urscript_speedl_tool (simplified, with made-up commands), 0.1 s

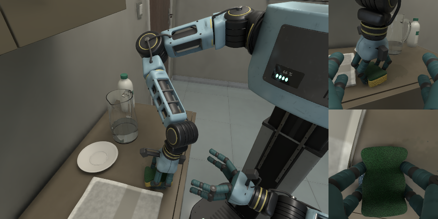R -13 558 370, -30 95 6, -4 -7 100, 43, tips 19 -29 131, 19 31 132, -19 32 132, -19 -30 132. L 125 464 325, -84 -1 55, 55 -1 84, 110, tips 19 63 131, 19 -63 131, -19 -63 131, -19 63 131. Camera 582, 1 60 80, 100 -1 0

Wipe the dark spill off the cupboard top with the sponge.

right: speedl(in_tool([0.130, 0.085, 0.004, 0.00, 0.00, 0.00]), a=5)
right: rq_move(192)
right: set_thumb([0.000, 0.000, 0.000])
right: set_index([0.000, 0.000, 0.000])
right: set_middle([0.000, 0.000, 0.000])
right: set_ring([0.000, 0.000, 0.000])
left: speedl(in_tool([0.000, 0.000, 0.000, 0.00, 0.00, 0.00]), a=5)
left: rq_move(4)
left: set_thumb([0.000, 0.000, 0.000])
left: set_index([0.000, 0.000, 0.000])
left: set_middle([0.000, 0.000, 0.000])
left: set_ring([0.000, 0.000, 0.000])
